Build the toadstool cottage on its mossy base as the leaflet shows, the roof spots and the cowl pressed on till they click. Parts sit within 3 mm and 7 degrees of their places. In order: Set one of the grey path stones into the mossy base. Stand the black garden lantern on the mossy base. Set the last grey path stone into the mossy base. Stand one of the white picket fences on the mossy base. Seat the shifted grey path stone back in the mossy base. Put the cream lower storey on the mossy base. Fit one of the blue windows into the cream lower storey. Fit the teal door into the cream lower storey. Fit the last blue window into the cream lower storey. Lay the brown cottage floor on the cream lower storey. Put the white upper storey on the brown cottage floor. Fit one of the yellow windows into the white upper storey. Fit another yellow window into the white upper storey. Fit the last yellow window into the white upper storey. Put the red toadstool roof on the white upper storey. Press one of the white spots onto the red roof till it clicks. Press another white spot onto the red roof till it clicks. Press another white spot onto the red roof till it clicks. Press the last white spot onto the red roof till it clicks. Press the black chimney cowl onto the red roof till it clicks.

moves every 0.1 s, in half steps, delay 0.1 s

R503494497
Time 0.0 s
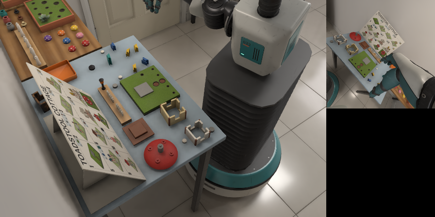C554 R500647469500600500436500423096t515488623i521606624m504606625r487607622l472604602e489654536

hold
Ri501500500r500489501l500498501
R506494498i502500500m501500500r500458494l502476507
Ri502500500m502500500r502437467l506446496
Rm502500500r503451448l507440468
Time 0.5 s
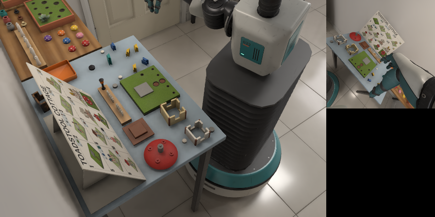C554 R500647469500600500436500423096t515488623i523605624m505606625r487575619l473588608e489654536

Rr502479458l505463455
Rl501490466
hold
Rr500500498l500502495
Rr500500498l500501497
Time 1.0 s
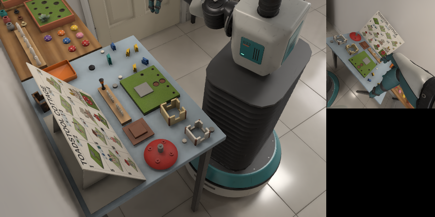C554 R500647469500600500436500423096t515488623i523606624m506606625r490539570l478539562e489654536

R503494495r500500498l501500498
R501494492500500497500r500500498
R500494487499500496500r500500498
R497494481498498494500
R495492475499498493500r500501499
R491492471499498493500
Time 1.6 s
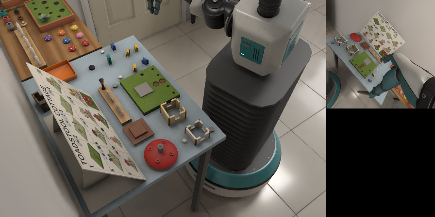C554 R500647467502600499436501423096t515488623i523606624m506606625r490539567l479539560e490653536

R489492468498500491500
R485492463497500490500
R480494460497500490500
R476494455495500491500
R472498451496500493500
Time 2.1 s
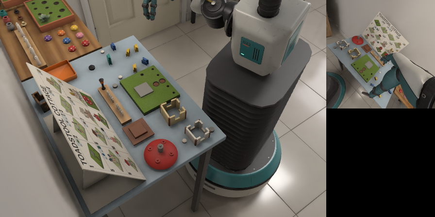C554 R496646460511599498437505422096t515488623i523606624m506606625r490540567l479539560e495646539

R466500447496502493500
R462502445498504494500
R458504444496504495500
R454508442496504498500
R450514440497504500500
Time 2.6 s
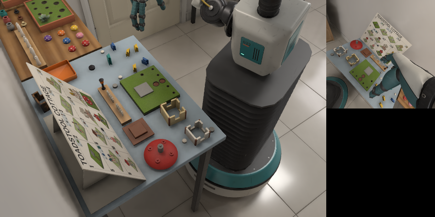C554 R487647447517599496437508423096t515488623i523606624m506606625r490540567l479539560e500633538

R449518439500504503500
R447522440499504506500
R447526440498504507500
R447528443499502508500
R448532444502502509500
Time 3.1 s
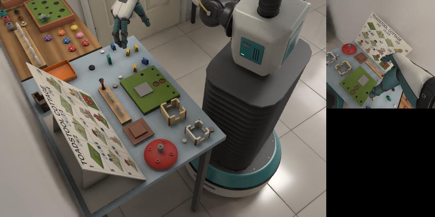C554 R474653433515599496435506425096t515488623i523606624m506606625r490540567l479539560e501618529

R452532446502500509500
R455534449501500510500
R460534452501498510500
R465534458502498512500
R471532462503498510500
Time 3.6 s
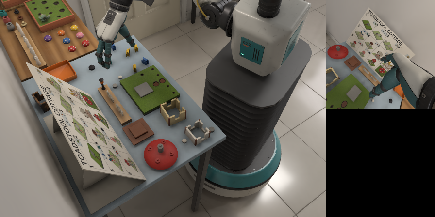C554 R462661420508600497434503425096t515488623i523606624m506606625r490540567l479539560e499608515

R475528466502498509500
R480524473501496507500
R485520479501496507500
R490514485
R495508488
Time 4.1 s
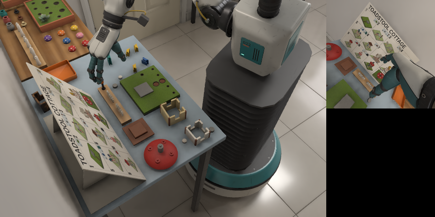C554 R455668412502600500436501423096t515488623i523606624m506606625r490540567l479539560e497604504

hold
R502498499
hold
hold
hold
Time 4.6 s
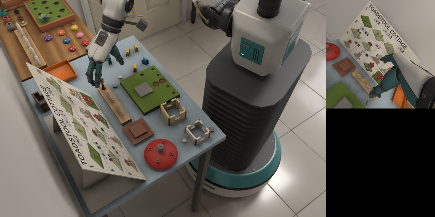C554 R454671410500600500437500423096t515488623i523606624m506606625r490540567l479539560e496604502

hold
hold
R504494499
R506492501
hold
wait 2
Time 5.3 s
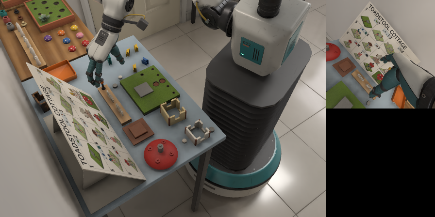C554 R454670411500600500437500423096t515488623i523606624m506606625r490540567l479539560e496603502

hold
R504490499
R506480501e501486502
R504466502500500503500e501472502
R504456502e503456500
R504450502e503452497
R504440502e506448498
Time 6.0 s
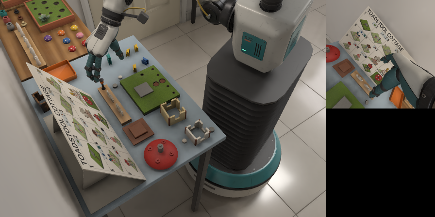C554 R454664411499600499437499423096t515488623i523606624m506606625r490540567l479539560e498598502

R503442500e504450499
R503452500e502454499
R503458500e499456498
R503454500e500454500
R503454500e502454499
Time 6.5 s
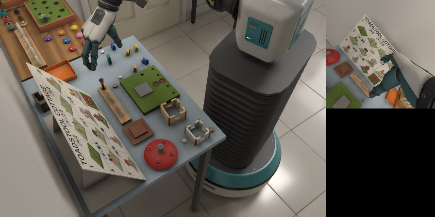C554 R454651411500600500437499423096t515488623i523606624m506606625r490540567l479539560e500586501

R504456499e499456498
R503458500e499456498
R502454499e500454500
R502450499e500454500
R503452500e500456500
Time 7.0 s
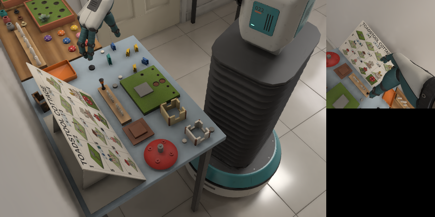C554 R454641411500600500437499423096t515488623i523606624m506606625r490540567l479539560e501574500

R503454500e500456500
R504456499e499456498
R503452497e500454500
R504454499e500456500
R503454500e498456501
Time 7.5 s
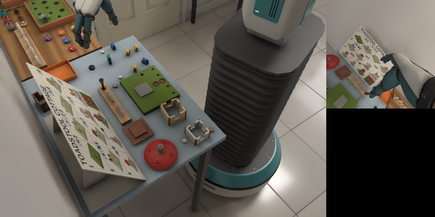C554 R454630411500600500437499423096t515488623i523606624m506606625r490540567l479539560e502562499

R504452502e500454503
R504444502498502501500e502452506
R505440503e503452510
R508440504497500503500e505454512
R508446504e502456512
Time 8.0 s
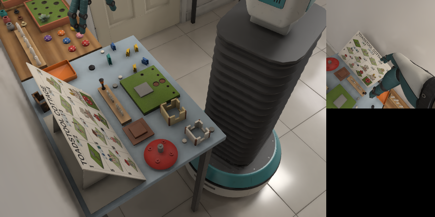C554 R455618411499600499436499423096t515488623i523606624m506606625r490540567l479539560e503550499

R507458502e498460510
R504472502e497474505
hold
hold
hold
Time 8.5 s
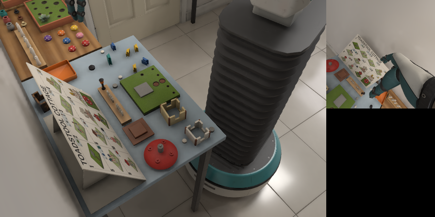C554 R455611412499600498436498423096t515488623i523606624m506606625r490540567l479539560e504541500

hold
hold
hold
B496499505
B488495516
B478490530
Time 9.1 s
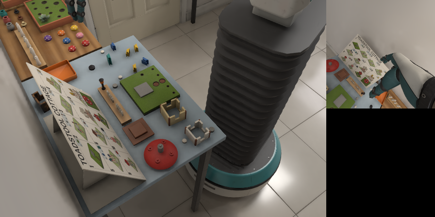C554 R455611411498600498437498423096t515488623i523606624m506606625r490540567l479539560e504541500

B469486543
B460483554
B455480560
B453478564
B454478564
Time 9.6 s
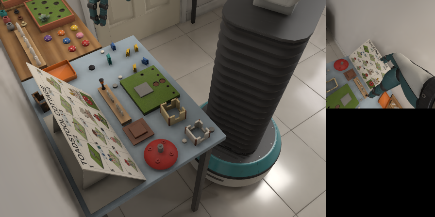C554 R470611408499600498450497414096t515488623i523606624m506606625r490540567l479539560e503542505

B458481559
B464484550
B471487540
B480491528
B491496513
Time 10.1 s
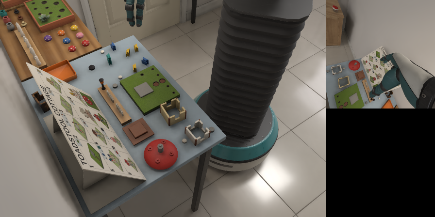C554 R488611408499600497468497405096t515488623i523606624m506606625r490540567l479539560e502541507

hold
hold
hold
hold
hold
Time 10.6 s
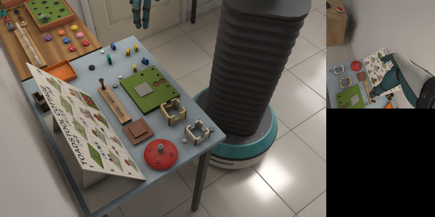C554 R490611406499600498470498405096t515488623i523606624m506606625r490540567l479539560e502541507

R502496506
hold
R504498499499500498500
R506496498497500497500
R507496499495500494500
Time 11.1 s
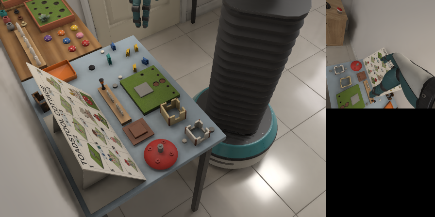C554 R490611407500600497470497405096t515488623i523606624m506606625r490540567l479539560e501542507

R507496499492502491500
R507496499490502488500
R510496499488502486500
R512496498489502483500
R513496497486504480500
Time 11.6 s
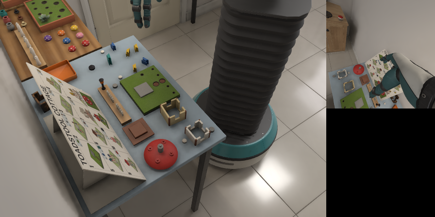C554 R491611406508599491469494405096t515488623i523606624m506606625r490540567l479539560e498544510

R512494495485504479500
R515492496481504477500
R515490496480504475500
R515486496477506472500
R513484497477508470500
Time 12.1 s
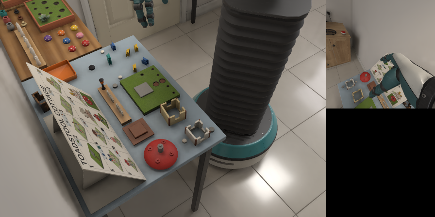C554 R494610404525594477464487408096t515488623i523606624m506606625r490540567l479539560e491551515

R513482497476508468500
R512480495476508465500
R510478497474510462500
R509476498474510462500
R504474499472512461500
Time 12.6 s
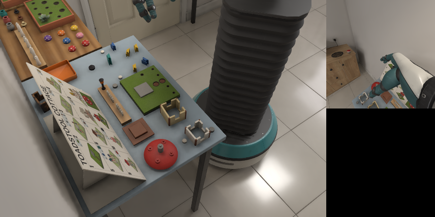C554 R497606403545580460455481413096t515488623i523606624m506606625r490540567l479539560e483563523

R503470500473514458500
R498468501472516453500
R495462504471518446500
R487448503472522429500
R474428506473526405500
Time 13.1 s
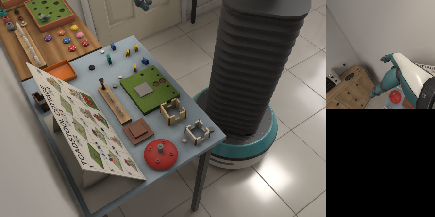C554 R498597402563543436436483425096t515488623i523606624m506606625r490540567l479539560e476582530

R460414508475526383500
R451416510479524372500
R448426512483518371500
R445444512486514371500
R448460512489508371500
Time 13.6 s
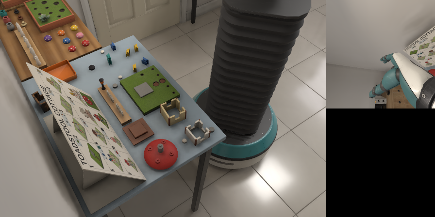C554 R489578403558477422428531438096t515488623i523606624m506606625r490540567l479539560e474599534

R454478510492504369500
R463496505495500369500
R474512500498498369500
R487526497502494371500e503552479
R499540493505492371500e504560471
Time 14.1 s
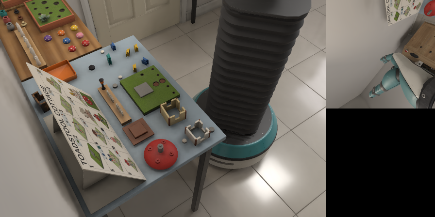C554 R473571407494437423499578437096t515488623i523606624m506606625r490540567l479539560e473611532

R510554487506492373500e504568468
R515562480510492375500
R519572476514492376500
R525580471515492378500
R534584469518494381500
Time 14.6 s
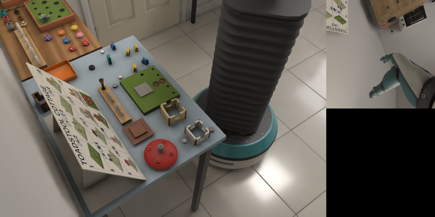C554 R472585404450471418568546443096t515488623i523606624m506606625r490540567l479539560e475627523

R547584466521492381500
R561576467523490387500
R575566469527488389500
R588556471530484392500
R599544472532482398500
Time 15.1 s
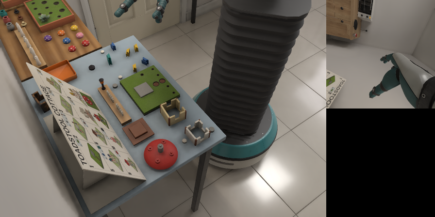C554 R485609396465541416581468450096t515488623i523606624m506606625r490540567l479539560e482644510

R599538475534482404500
R589536473536484418500
R563542466534488441500
R536554459530494467500
R510568453526500491500
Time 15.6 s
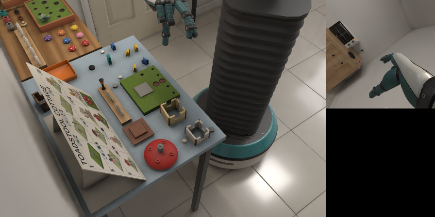C554 R508622390518571432549433444096t515488623i523606624m506606625r490540567l479539560e494657493

R497580453525502508500
R496588454526502515500
R502592462527500519500
R512588467527496519500
R521582475528492518500
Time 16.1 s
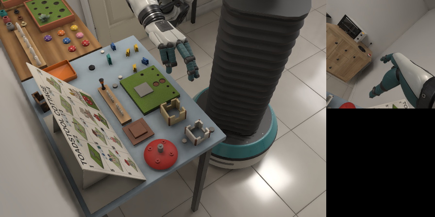C554 R508642379517584449550448431096t515488623i523606624m506606625r490540567l479539560e509663478

R530576480528490515500
R537570488527488514500
R542562491526486512500
R543554495524486514500
R546548498523484512500
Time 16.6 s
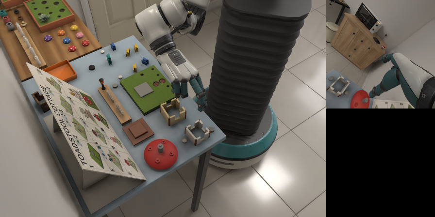C554 R514662375509595471561471426096t515488623i523606624m506606625r490540567l479539560e523663466

R545540501522484511500
R544534505520484509500
R540528508519486507500
R538524508516486507500
R534516506512488505500
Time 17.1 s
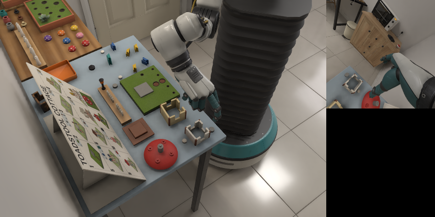C554 R524673376504599489572490431096t515488623i523606624m506606625r490540567l479539560e535662459

R531514506511488504500
R526510507510490502500
R521506506508492504500
R514502504
R508500504
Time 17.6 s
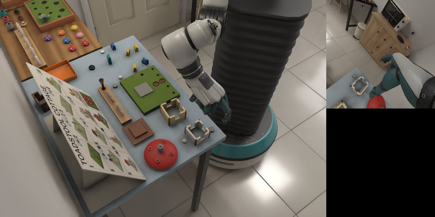C554 R530677378501600499578499438096t515488623i523606624m506606625r490540567l479539560e540660456

R504498502501498502500
hold
hold
R505502503t500501500i500499500m500499500
R510526512t500512501i500485501m500488500
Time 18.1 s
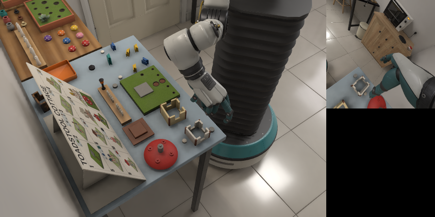C554 R531677378500600500579500439096t515488623i523606624m506606625r490540567l479539560e541660455

R517556520
R524586529t500513501i501487500m500488500
R527600532499500498500t500511500i501489500m500488500
R527604535t500512500i500488500m500488500
R524596532t500512500i500488500m500488500
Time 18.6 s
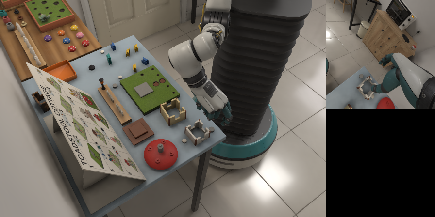C554 R535692382500600500579500439069t515504625i524587625m506590625r490540567l479539560e545668463

R519580523t500511500i500488500m500488500
R514560514t500510500i500495500m500488500
R508534506t500509500i500495500m500495500
Rt500503500i500496500m500495500
R501500502t500503500
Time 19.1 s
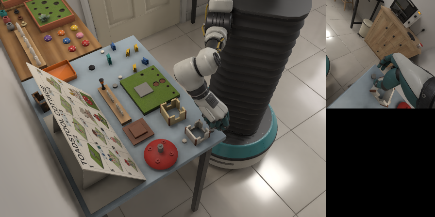C554 R538711387500600500579499439036t515521625i524572625m506572625r490540567l479539560e549674470

Rt500504499i500497499m500496499r500500499l500500499
Rt501516496i499493498m500492497r500500497l500500498
Rt500505499i500498500m500497499r500500499l500500499
Rt500497501i500503501m500502501r500500501l500500501
hold
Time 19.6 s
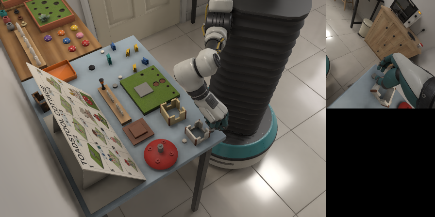C554 R538711387500600500579499439017t516532622i523564624m506564623r490540565l479539558e549674471

hold
hold
R502496499
hold
hold
hold
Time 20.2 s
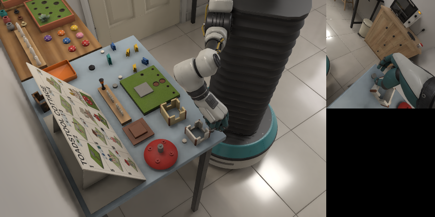C554 R538711387500600500579499439028t515525624i524569625m506568625r490540566l479539560e549674470

hold
R503502503
R503506503
R503510503
R501510502
R501510502501502502500
R501510502
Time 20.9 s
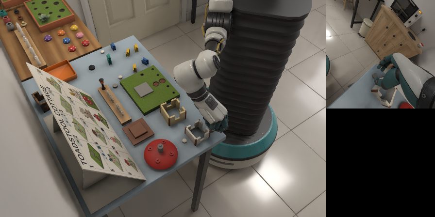C554 R538713387500600500579500439028t515525624i524569625m506568625r490540566l479539560e549674471

R501510502
R501510502
R501508502
R501508502
R501510502
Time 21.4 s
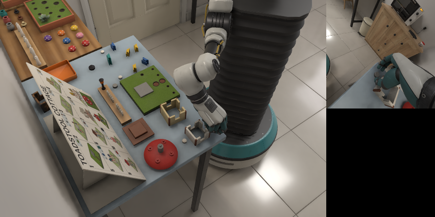C554 R538716387500600500579500438028t515525624i524569625m506568625r490540566l479539560e549674471

R503510500
R504510502
R504508502
R501510502
R503510500
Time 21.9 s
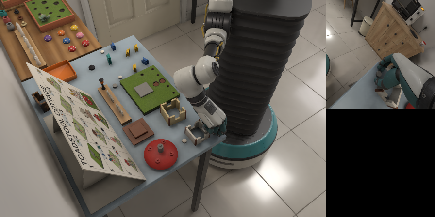C554 R538719388500600500579500438028t515525624i524569625m506568625r490540566l479539560e549675472

R501496502
hold
Rt499499500
R503498500
Rt499500500
